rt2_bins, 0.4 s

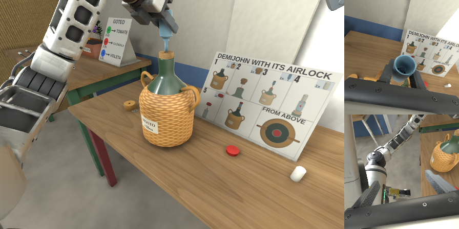R 219 8 443, -7 79 -61, 100 9 0, 110. L 556 311 381, 79 -13 -60, -17 -99 0, 34. Base. Camera 117 44 431, 71 41 -56, 50 -87 0

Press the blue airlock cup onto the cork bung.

0 128 128 128 128 128 128 0 129 128 117 128 128 128 198 128 128 128
